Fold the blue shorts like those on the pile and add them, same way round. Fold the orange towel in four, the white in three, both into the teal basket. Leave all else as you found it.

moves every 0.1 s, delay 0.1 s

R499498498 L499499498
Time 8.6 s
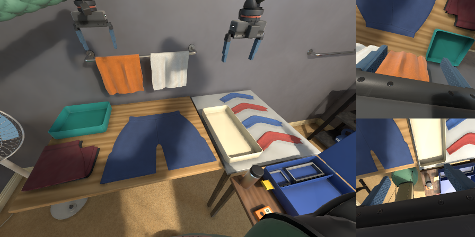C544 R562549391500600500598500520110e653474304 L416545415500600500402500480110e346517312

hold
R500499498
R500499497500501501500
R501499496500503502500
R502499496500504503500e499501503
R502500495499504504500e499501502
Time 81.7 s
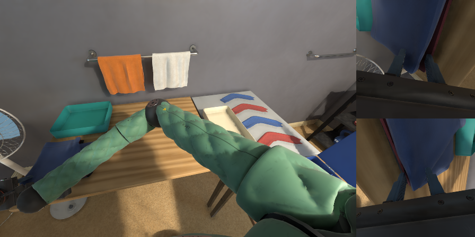C543 R376664326486571569486430570040e485586353 L328664317486571569514570430041e316553176

R505492483499500500500e494499496 L505492484498500500500
R506488479497500500500e494498496 L507488479497500499500
R507481481494500499500 L507481480494500499500
R509476486491500498500 L507476486491500499500
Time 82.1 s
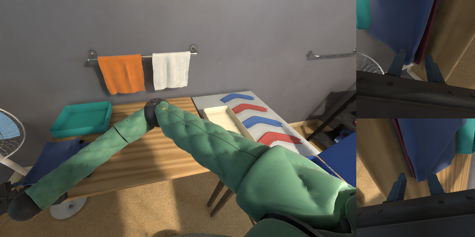C543 R378659319487575565485434573040e485585354 L330659309486575565515567427041e319549169

R511474492490500498500 L508475492490500498500
R512473496490500498500 L509473496490500497500
R512474500490500498500 L508473499490500498500
R513474502490500498500 L509474501489500498500
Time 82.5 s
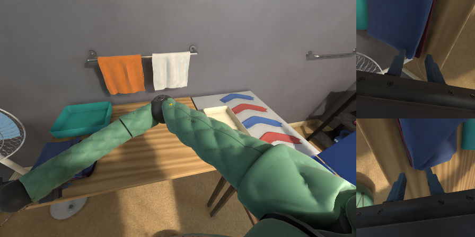C543 R382648317489584553483446583040e491584358 L332648307489584553517554418041e319542168

R515475504489500497500 L510475503489500498500e495502510
R517476506489500497500e517497511 L511476505489500498500
R518478508490500498500 L511478507490500498500
R517480511491501498500 L511480509490500498500
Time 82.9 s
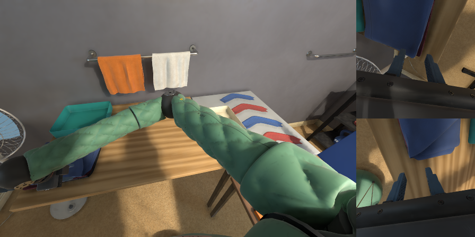C543 R389638319492592538481461590040e501582364 L337638309492592539518540410041e317542172

R517482513491500498500 L511481511491500498500
R516484512492500498500 L511484511492500498500
R513489510494500499500 L508488508494500499500
R508493506497500499500 L505492505496500499500
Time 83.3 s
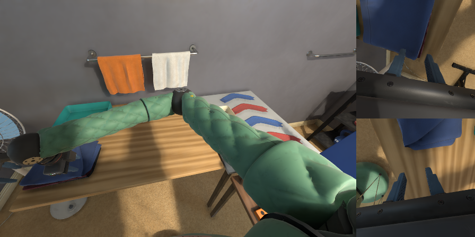C544 R395631324494596527481473594040e510583368 L340631313494596527519528406041e314545180

R504495502 L503495502
R502497499500500500500 L501498500
hold
hold
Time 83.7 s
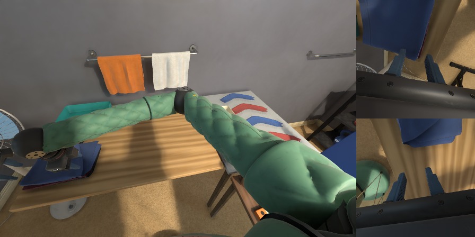C543 R396631325495596526480474594040e511582369 L341631314495597526519526405041e314546181

hold
hold
R501499500 L501499500
hold
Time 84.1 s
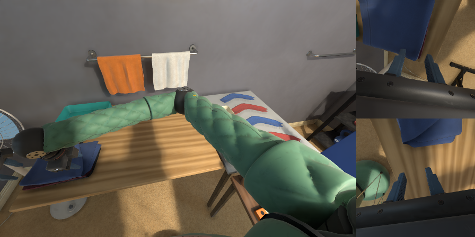C543 R396631325495596526481474594040e511582368 L341631314495597526519526405041e313546182

hold
hold
R503498501500501501520 L503498501500500500519
R506497504500501502500 L505497503501500499500
R511496508500501503500 L508495506502499497500
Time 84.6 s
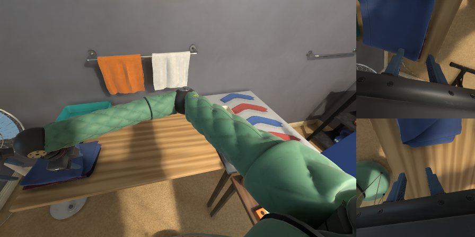C543 R397631326494596526482473595051e513583369 L342631315496596526519526406060e313546182

R516494511500501505500 L511493510502498496500
R521493515500501507500 L514492514502498494500
R526492520500502508500 L517491518503498492500
R529491524500503510500 L519491522504498491500
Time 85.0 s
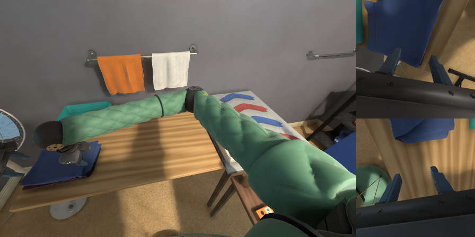C543 R405628333485595526487472595060e527584374 L347628321504595529525528407060e312547186

R529491525499503511500e548503510 L519490524504498491500
R530491527500503511500e551504508 L519490525505497490500
R529491528500503511500 L518491526505497490500
R528492528500503511500 L518491526505497490500
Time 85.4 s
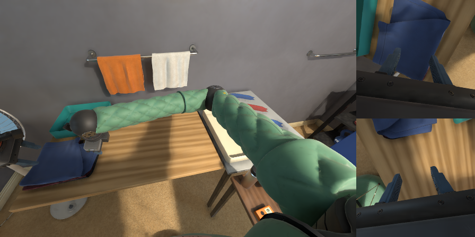C544 R418625345470592527496471596060e550586377 L354625332516592536533529410060e310550194

R527492531500503511500 L518491528505497490500
R527492532500503511500 L517491529505497489500
R526493532500503512500 L517492530505497489500
R525493533500503512500 L516493531505497489500
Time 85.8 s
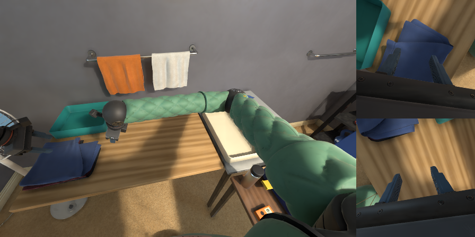C544 R428622357458586528504471596060e568589376 L361622344527586542541529414060e308552200

R524494533500503512500 L515493531505497489500
R523494535500503513500e545509489 L514494533505497489500
R522495536500503513500 L514495534505497489500
R520496537500504513500 L512496536506496488500
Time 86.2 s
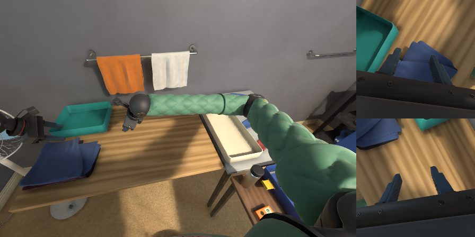C544 R439620375442576531515473595060e595594370 L368619361541576550551527418060e306557214

R517497537500504513500 L511496536506496488500e499508532
R516498538500503514500 L510497536506497488500e500509533
R515498539500503514500 L509497538506497488500
R514499540501504513500 L508499538505496488500
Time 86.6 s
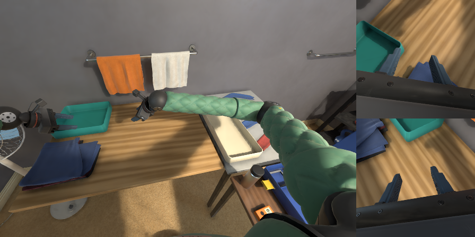C544 R445619392430563534525478594060e609600363 L371619377551563559560523423060e306561226

R512499540501504513500 L507499539505496489500
R511500540500503513500e511510490 L506499539506497489500
R510500540500503513500e507508493 L506500539505497489500
R509500540500504512500 L505499540505496489500
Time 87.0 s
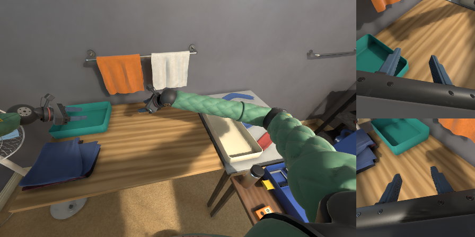C544 R450620410421549538534483593060e615604358 L374619395558549565567517428060e308568239

R508500541500504512500 L504500540505496489500
R507500543500503513500 L503501541505496489500
R506502541500503512500 L502501541505497490500
R505501541501504512500 L501501541505497490500
